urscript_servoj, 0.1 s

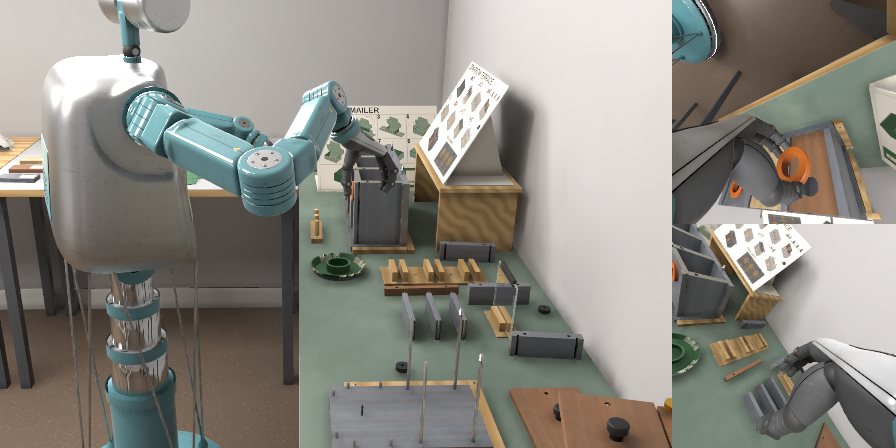R joints 64 69 -47 125 61 -83 49, 460 -310 303, 0 0 -100, 100 0 0, 71, tips 15 4 124, 24 89 125, 7 90 125. L joints 40 58 -47 69 124 -35 146, 608 401 146, 96 -29 0, 15 48 87, 47, tips 14 -16 124, 24 -78 125, 6 -77 126. Torso joints 382. Base. Camera -215 -1618 788, 39 85 -36, 91 -41 2
servoj([1.1186, 1.2074, -0.8231, 2.1768, 1.0630, -1.4552, 0.8485]) # right
rq_move(67) # right
set_thumb([0.015, 0.004, 0.124]) # right
set_index([0.024, 0.089, 0.125]) # right
set_middle([0.007, 0.090, 0.125]) # right
servoj([0.6938, 1.0149, -0.8270, 1.2085, 2.1695, -0.6097, 2.5421]) # left
rq_move(131) # left
set_thumb([0.014, -0.016, 0.124]) # left
set_index([0.024, -0.078, 0.125]) # left
set_middle([0.006, -0.077, 0.126]) # left
set_torso([0.382])
set_base([0.000, 0.000, 0.0000])

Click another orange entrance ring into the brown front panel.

servoj([1.1191, 1.2111, -0.8216, 2.1842, 1.0647, -1.4579, 0.8522]) # right
rq_move(68) # right
set_index([0.024, 0.090, 0.125]) # right
servoj([0.6872, 1.0225, -0.8248, 1.2199, 2.1723, -0.6047, 2.5429]) # left
rq_move(170) # left
set_thumb([0.016, -0.045, 0.116]) # left
set_index([0.022, -0.063, 0.122]) # left
set_middle([0.006, -0.063, 0.121]) # left
set_base([0.017, 0.004, -0.0645])
